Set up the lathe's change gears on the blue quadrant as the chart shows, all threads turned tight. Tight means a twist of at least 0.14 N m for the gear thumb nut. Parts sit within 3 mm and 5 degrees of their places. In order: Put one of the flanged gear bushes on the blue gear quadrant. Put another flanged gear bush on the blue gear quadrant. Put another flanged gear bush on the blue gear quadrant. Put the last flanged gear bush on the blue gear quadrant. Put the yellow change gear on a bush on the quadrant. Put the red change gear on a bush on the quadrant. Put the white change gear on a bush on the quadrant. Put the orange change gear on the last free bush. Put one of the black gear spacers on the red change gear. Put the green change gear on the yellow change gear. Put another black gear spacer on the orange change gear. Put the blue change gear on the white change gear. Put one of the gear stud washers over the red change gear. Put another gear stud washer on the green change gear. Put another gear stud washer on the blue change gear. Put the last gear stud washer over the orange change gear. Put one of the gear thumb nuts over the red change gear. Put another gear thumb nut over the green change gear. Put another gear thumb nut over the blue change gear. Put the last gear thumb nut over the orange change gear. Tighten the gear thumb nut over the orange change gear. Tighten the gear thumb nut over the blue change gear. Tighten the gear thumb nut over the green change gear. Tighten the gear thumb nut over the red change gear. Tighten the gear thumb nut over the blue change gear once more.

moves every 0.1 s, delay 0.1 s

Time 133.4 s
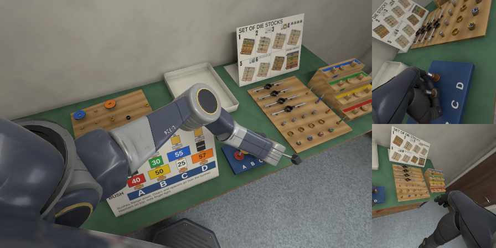C555 R632566286500600500540500592096t515488623i521606624m504606625r487607622l472604602e624568206 L574673340492600503467500406010t518471607i518437608m506455562r490458556l478458551e505576318 E524556

Lt500501500i500499500m500500501
Lt499503500i500497500m500500501
L499500499t499504500i500496500m500499500
L499500499t499505501i499495500m500500502r500501502l500501501
Lt500502500m500503505r500503503
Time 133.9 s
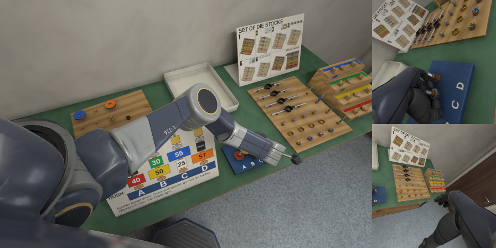C555 R632566286500600500540500592096t515488623i521606624m504606625r487607622l472604602e624568205 L574673340492600503467500406016t517475607i518433608m506454562r490458556l478458551e505576318 E524556

Lm500501507r500501506l500501504
L499498499t500499499m500501511r500500504l501503505
L499494499r500500503l501501506
L499487499m500499508r500500502
L499479499m500499507r500500502l500499503
